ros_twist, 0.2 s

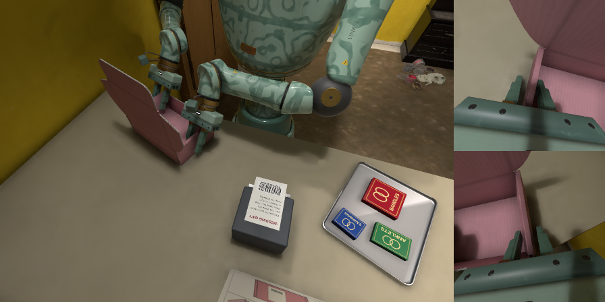R 411 -184 40, 60 4 -80, 8 -100 1, 30. L 454 47 37, 59 8 -80, 11 -99 -2, 30. Base. Camera 664 402 546, -42 -42 -81, -68 73 -3

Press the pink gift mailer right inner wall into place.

right_twist: {linear: {x: 0.035, y: 0.005, z: -0.001}, angular: {x: -0.01, y: 0.00, z: 0.02}}
right_gripper: {position: 0.030}
left_twist: {linear: {x: 0.000, y: 0.000, z: 0.000}, angular: {x: 0.00, y: 0.00, z: 0.00}}
left_gripper: {position: 0.030}
cmd_vel: {linear: {x: 0.000, y: 0.000}, angular: {z: 0.00}}
